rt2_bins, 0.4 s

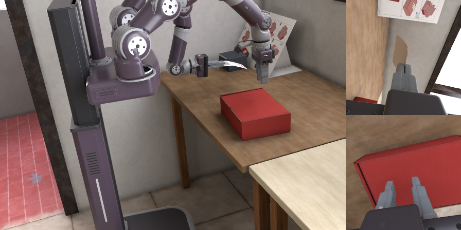R 545 -48 166, 2 -1 -100, 0 -100 1, 30. L 466 256 145, 99 7 -10, 10 0 100, 0. Base. Camera 24 -1465 754, 10 90 -43, 98 -16 -11

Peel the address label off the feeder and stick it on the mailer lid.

0 128 128 128 128 128 128 175 124 52 129 127 135 121 254 128 128 128
